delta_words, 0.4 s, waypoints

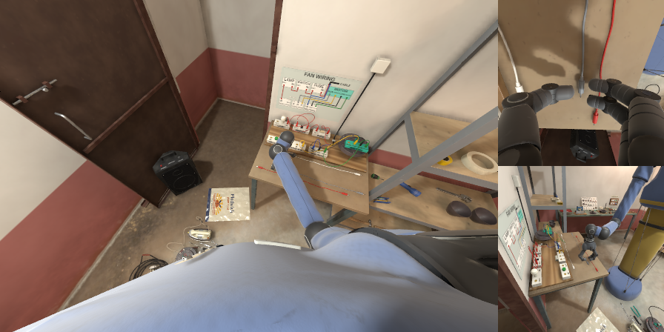R 180 920 594, -6 100 1, -36 -1 -93, 21, tips 0 -22 159, 15 21 160, -15 21 160. Base. Camera 1735, 0 84 54, 100 0 0

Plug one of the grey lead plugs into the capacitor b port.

R left 1 down 28 tipaway 0 close 6t500501499i500499499m500497500
